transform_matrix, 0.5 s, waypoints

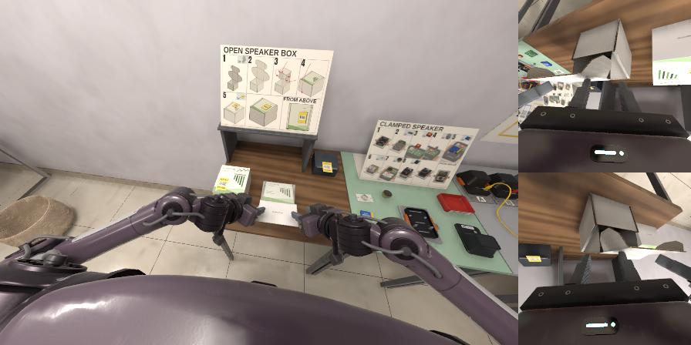R 394 -87 212, 54 40 -74, -50 86 10, 46. L 393 70 213, 55 -39 -74, 49 87 -10, 47. Base. Head 10 52. Camera 127 12 745, 61 10 -79, 17 -99 0
right matrix: -0.679 -0.501 0.536 0.394 -0.316 0.860 0.401 -0.087 -0.662 0.103 -0.742 0.212; gripper: 0.046
left matrix: -0.683 0.485 0.546 0.393 0.305 0.869 -0.390 0.070 -0.664 -0.100 -0.741 0.213; gripper: 0.047
base: 0.000 0.000 0.000
head: 0.166 0.907

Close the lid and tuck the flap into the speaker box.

right matrix: -0.839 -0.172 0.516 0.369 -0.096 0.981 0.171 -0.086 -0.535 0.094 -0.839 0.113
left matrix: -0.840 0.155 0.519 0.368 0.081 0.983 -0.163 0.069 -0.536 -0.095 -0.839 0.113
